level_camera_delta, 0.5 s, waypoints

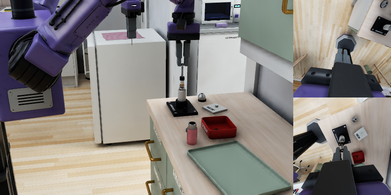R 108 302 1084, 0 100 0, 100 0 2, 11. L -59 251 1272, 0 100 0, 29 0 -96, 5. Base. Camera 467, -1 36 93, 100 2 0

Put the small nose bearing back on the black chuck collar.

R500506500500500500489 L500500500500500500495 B500500500
